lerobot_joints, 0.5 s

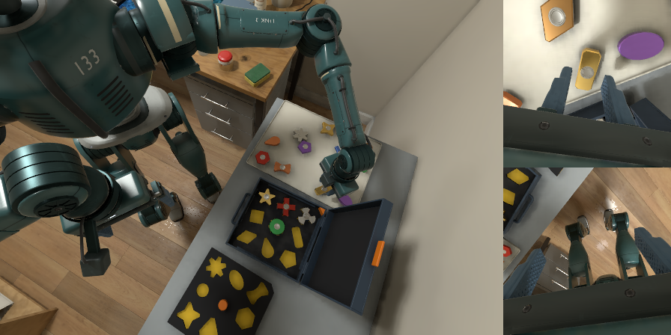R joints 101 14 -80 105 -76 99 -87, 352 9 293, 0 0 -100, 0 -100 0, 110. L joints 77 71 -98 84 88 -70 97, 444 469 45, 0 0 -100, 99 -11 0, 37. Torso joints 412. Base. Camera 517 155 731, -32 18 -93, 47 88 1
{"right_j1.pos": 101.0, "right_j2.pos": 14.4, "right_j3.pos": -80.1, "right_j4.pos": 105.5, "right_j5.pos": -76.2, "right_j6.pos": 99.1, "right_j7.pos": -86.9, "right_grip.pos": 100, "left_j1.pos": 77.0, "left_j2.pos": 71.0, "left_j3.pos": -97.6, "left_j4.pos": 84.0, "left_j5.pos": 87.7, "left_j6.pos": -69.7, "left_j7.pos": 97.2, "left_grip.pos": 34, "t1.pos": 411.8, "forward.pos": 0.0, "left.pos": 0.0, "turn_left.pos": 0.0}

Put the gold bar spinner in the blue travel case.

{"right_j1.pos": 101.0, "right_j2.pos": 14.4, "right_j3.pos": -80.1, "right_j4.pos": 105.5, "right_j5.pos": -76.2, "right_j6.pos": 99.1, "right_j7.pos": -86.9, "right_grip.pos": 100, "left_j1.pos": 74.2, "left_j2.pos": 69.4, "left_j3.pos": -98.0, "left_j4.pos": 81.9, "left_j5.pos": 87.4, "left_j6.pos": -66.5, "left_j7.pos": 97.0, "left_grip.pos": 30, "t1.pos": 411.8, "forward.pos": 0.0, "left.pos": 0.0, "turn_left.pos": 0.0}
